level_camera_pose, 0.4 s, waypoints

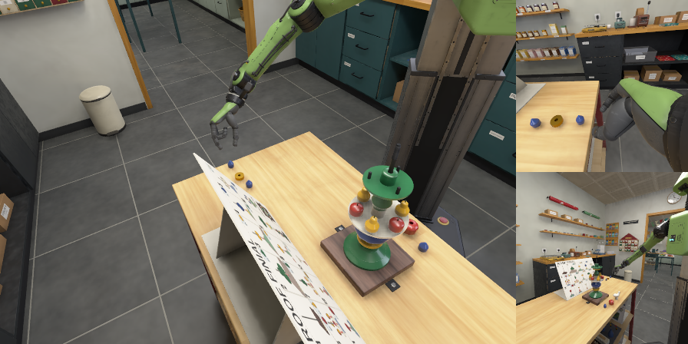R -149 580 785, 16 80 -58, -96 0 -27, 21, tips 15 22 125, 15 72 126, 7 43 74, -10 40 66. Camera 1403, -5 67 74, 100 8 0
R463645446516580442404500473021t500500500i500500500m500500500r500500500

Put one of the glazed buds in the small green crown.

R465652433505580440400500491020i501500500
